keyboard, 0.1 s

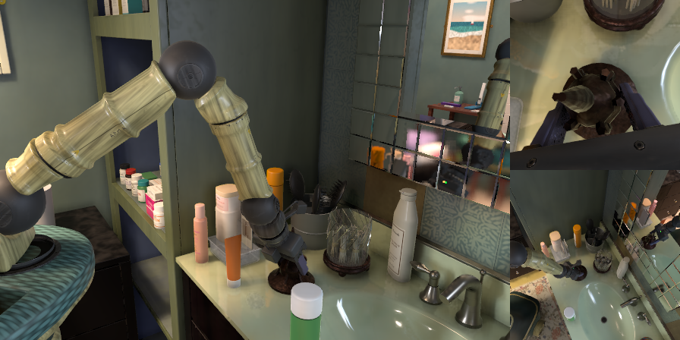R 90 540 900, 35 84 41, 76 0 -65, 60. Camera 1410, 0 32 95, 100 0 0

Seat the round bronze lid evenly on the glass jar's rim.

> r1 x40
